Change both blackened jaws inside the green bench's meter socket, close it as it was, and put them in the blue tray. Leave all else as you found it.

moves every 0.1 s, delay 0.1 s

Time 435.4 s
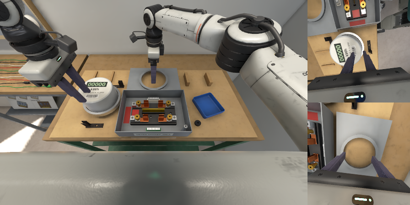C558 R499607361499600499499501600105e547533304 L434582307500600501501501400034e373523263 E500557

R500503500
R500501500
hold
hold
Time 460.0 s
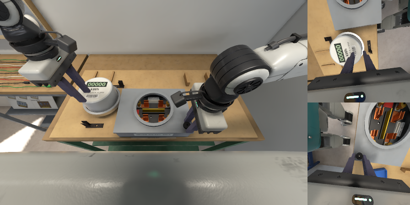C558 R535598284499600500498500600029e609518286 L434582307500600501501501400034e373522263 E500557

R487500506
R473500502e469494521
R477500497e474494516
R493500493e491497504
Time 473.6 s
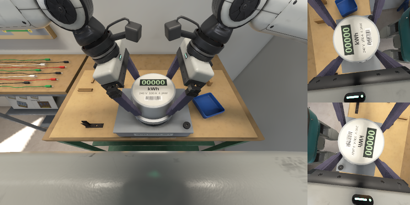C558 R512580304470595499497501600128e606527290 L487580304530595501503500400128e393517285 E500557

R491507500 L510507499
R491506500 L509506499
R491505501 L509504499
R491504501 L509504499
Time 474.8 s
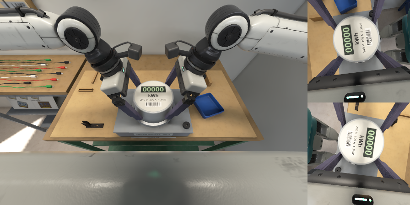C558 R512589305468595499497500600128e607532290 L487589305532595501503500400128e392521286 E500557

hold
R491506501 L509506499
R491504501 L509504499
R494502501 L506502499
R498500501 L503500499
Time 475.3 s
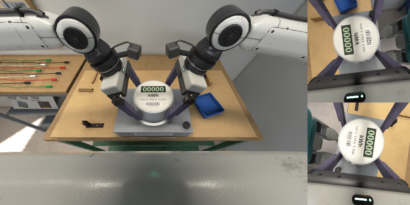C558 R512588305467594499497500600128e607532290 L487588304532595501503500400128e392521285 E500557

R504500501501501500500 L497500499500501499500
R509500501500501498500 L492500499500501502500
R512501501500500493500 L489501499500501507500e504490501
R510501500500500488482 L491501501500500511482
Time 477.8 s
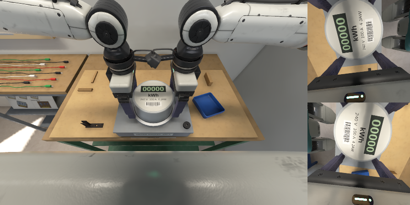C558 R524587305500600500497500600110e596523295 L475587304500600500502500400110e404512290 E500557

R527491501500500500460 L473493498500500500460e475499484
R523498501500500500460 L477502495500500500460
R530502502500500500460 L471509492499500501460
R541504503500501500460e531504475 L460514489499500501460
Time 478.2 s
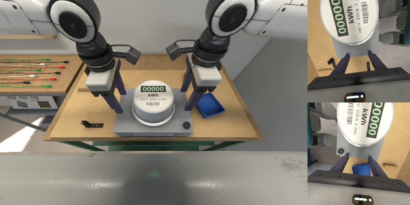C558 R534586306500600500497500600064e608523288 L465588301500600500502500400070e392513283 E500557

R548504503500501499471 L454516487500500500460
R551503503 L452516486500500500460
R550504503 L451516486500501501469
R546503503500501500500 L451516486
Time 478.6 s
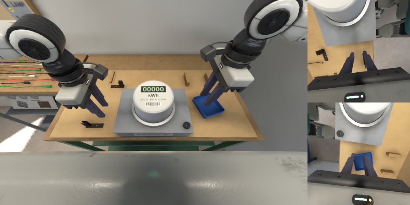C558 R558588308500600500498500600035e623527274 L442596295500600500501500400030e375521266 E500557

R534502502 L454516487
R522502501 L458515488
R510502501 L469513491
R503501500 L481509495
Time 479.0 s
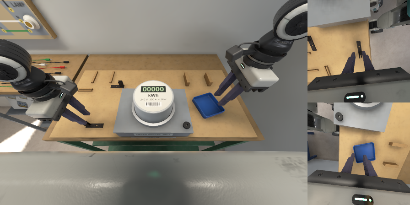C558 R566588308499600500499500600035e628529266 L427601290500600500501500400028e366530247 E500557

L491505499
R500500500
L500501500
L501501500500500500500
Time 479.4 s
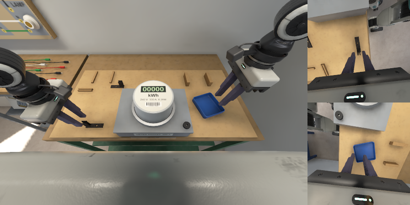C558 R566588308500600500499500600035e628529266 L425603290500600500501500400028e365531244 E500557

hold
L500500500
hold
L500503500
L500508500500499500500
L499515500
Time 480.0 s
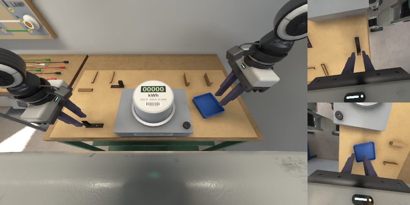C558 R566588308500600500499500600035e628529266 L425604290500600500502500400028e365531244 E500557

L499520500
L500520500e501499502
L500518500e501501504
L500512501e500503502
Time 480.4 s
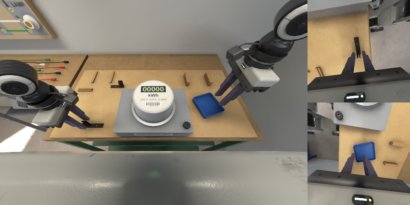C558 R566588308500600500499500600035e628529266 L424611290500600500502500400028e365532245 E500557

L500507500e500502501
L500502500e500498499
Le500499500
hold
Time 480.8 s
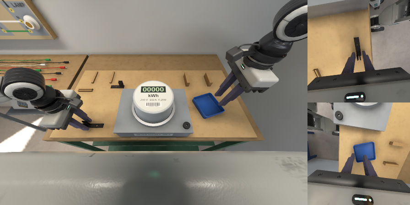C558 R566588308500600500499500600035e628529266 L424614290500600500502500400028e365532246 E500557

L500500499500500500472
hold
L500500500
hold
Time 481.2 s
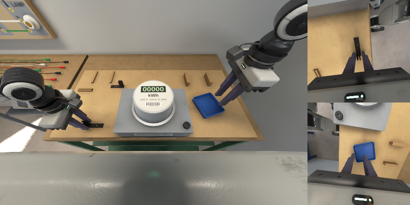C558 R566588308500600500499500600035e628529266 L424614290500600500502500400012e365532246 E500557

hold
hold
L500494500
L500487500
L500477500
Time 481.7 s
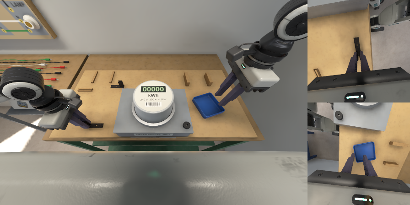C558 R566588308500600500499500600035e628529266 L425613290500600500502500400012e365532245 E500557

L500468500
L500462500
L500460500
L500460500
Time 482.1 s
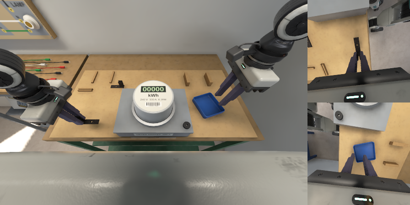C558 R566588308500600500499500600035e628529266 L424596290500600501502501400012e365529243 E500557

L500460500
L500460500
L500460500
L500462500e503485504
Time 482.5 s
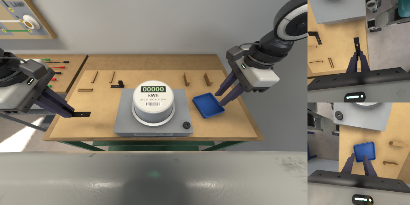C558 R566588308500600500499500600035e628529266 L424581290500600501502501400012e366525245 E500557

L500466500
L500474500
L500483500
L500492500
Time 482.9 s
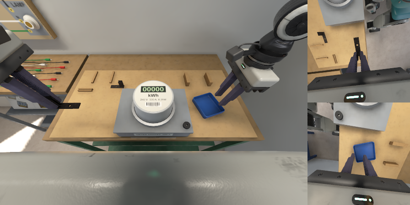C558 R566588308500600500499500600035e628529266 L424567289500600500502500400012e367520246 E500557

hold
hold
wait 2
B500500496
B500500487
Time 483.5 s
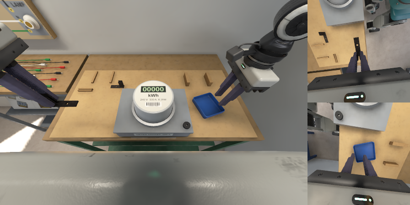C558 R566588308500600500499500600035e628529266 L424566290500600500502500400012e367520246 E500557

B500500473
R501500500 L501500501 B500500458
B500500446
B500500437
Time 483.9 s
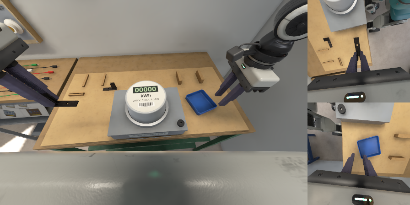C558 R567588308500600500499500600035e628529266 L425566290500600500502500400012e367520246 E500557

R500500499 L501499500 B500500431
B500500428
R501500500 B500500428
L500500500 B500500432
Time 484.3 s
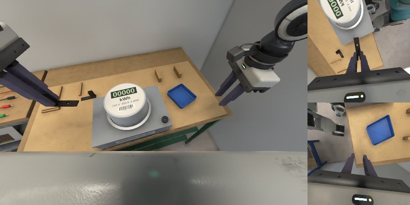C558 R567588308500600500499500600035e627529269 L425566290500600500502500400012e366520243 E500557

R500500500 B500500438
B500500447
B500500458
R499500500 B500500472
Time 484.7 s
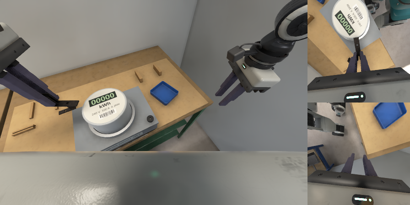C558 R567588308500600500499500600035e628529265 L425566290500600500502500400012e367520247 E500557

L499500499 B500500486
R499500501
hold
hold
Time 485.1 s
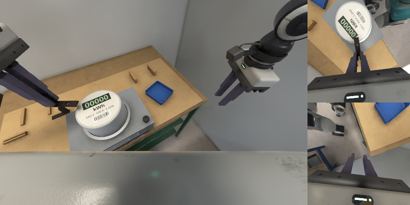C558 R566588308500600500499500600035e628529266 L425566290500600500502500400012e367520246 E500557

hold
L508500504500498500500
L517501510500495500500
L530501518500492500500
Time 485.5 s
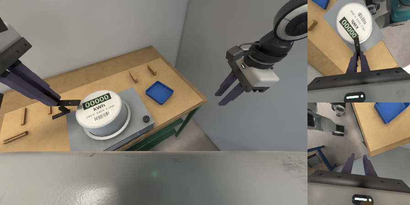C558 R566588308500600500499500600035e628529266 L430567293500600500507500400012e369518250 E500557

L541502524500489500500
L547502528500487500500
L548502529500486499500e536478542
L549502529501486499500e538480538
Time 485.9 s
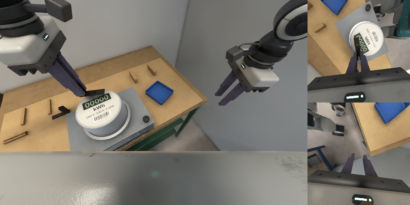C558 R566588308500600500499500600035e628529266 L450568305499600499526499404012e381509269 E500557

L549502529501486499500e540485536
L549504529501486499500e542489533
L547506529501486499500e544492530
L544513527501486499500e542498527
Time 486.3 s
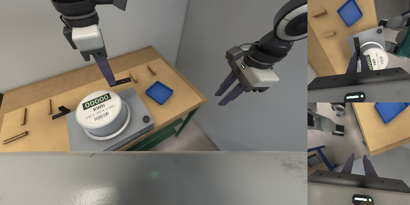C558 R566588308500600500499500600035e628529266 L468569316499600499543500410012e400503284 E500557

L541522525501486499500e539504524
L538531523501486499500e537510522
L535536522501486499500e536515520
L534539522501486500500e536518518
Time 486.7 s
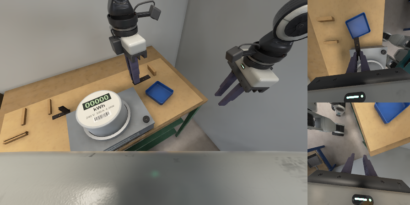C558 R566588308500600500499500600035e628529266 L487584327500600499563500423012e417507295 E500557

L533539521501486500500e537520516
L530539518501488499500e533521513
L524537516501490499500e527521510
L514529511501494499500e517515506
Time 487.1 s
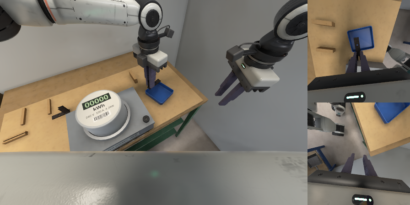C558 R566588308500600500499500600035e628529266 L499600334500600499575500434012e432516301 E500557

L506520505501497499500
L501510502
L500503501500500500500
L500501500
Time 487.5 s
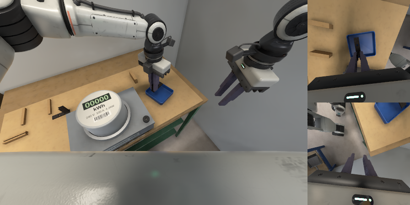C558 R566588308500600500499500600035e628529266 L499604335500600500576500435012e434519302 E500557

hold
hold
hold
L500506500
L500512500
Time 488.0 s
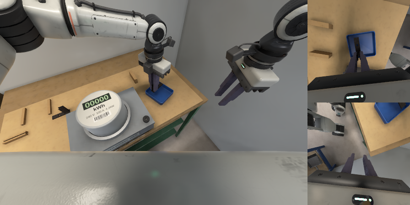C558 R566588308500600500499500600035e628529266 L500605335500600500576500435012e435520302 E500557

L499518500
L499520500
L500515500
L500508500500500500511
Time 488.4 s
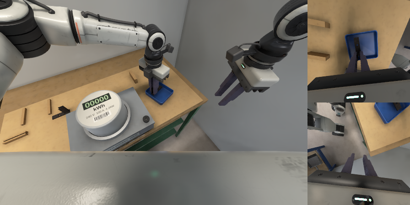C558 R566588308500600500499500600035e628529266 L499612335500600500576500435012e435524303 E500557

L500503500
hold
hold
hold
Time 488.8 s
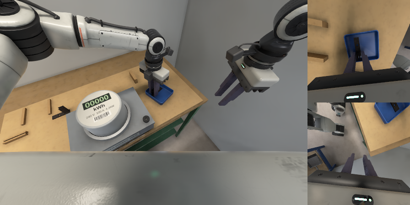C558 R566588308500600500499500600035e628529266 L499614335500600500576500435023e435525303 E500557

hold
L500494500
L500487500
L499478500
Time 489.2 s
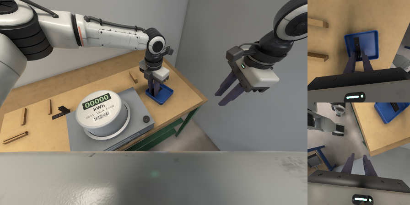C558 R566588308500600500499500600035e628529266 L499611335500600500576500435023e435523302 E500557

L495472499500500500505e495483497
L486469497500501500500e484479494
L475470494500503500500e473481492
L464474491500504500500e463483489
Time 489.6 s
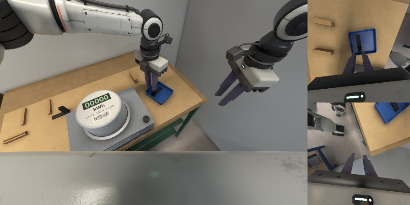C558 R566588308500600500499500600035e628529266 L491597333501600501574500433028e428515300 E500557

L456479489499504500500
L452485488499504500500
L449490487499504501500
L448493487500504501500e455497477
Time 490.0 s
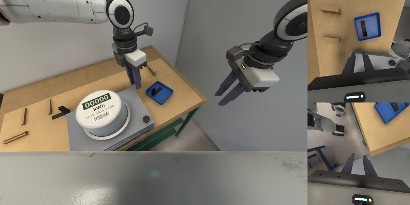C558 R566588308500600500499500600035e628529266 L470591328500600500570500429028e408512292 E500557

L448494488500504500500e457498474
L447496487499505501500e459501472
L447498487499505501500e461505470
L448500487499504501500e463508468
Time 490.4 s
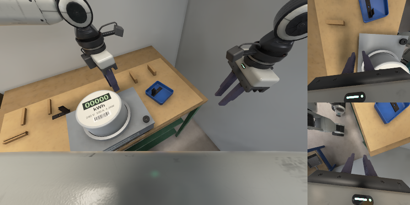C558 R566588308500600500499500600035e628529266 L447589322501600500565500424028e389512279 E500557

L449501488499504501500e466510467
L449504488500504501500e468512465
L448507487500504500500e471514463
L448510487499504500500
